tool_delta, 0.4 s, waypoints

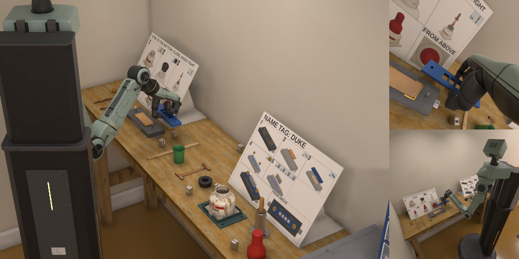R -118 1279 2226, 1 100 -1, 86 0 51, 21, tips 22 28 129, 23 83 130, 8 54 76, -13 52 68. Base. Camera 1366, 0 52 86, 100 0 0

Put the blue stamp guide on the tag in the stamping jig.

R611463511500501500485t502521492i503479490m500499501r500500500 B500500500
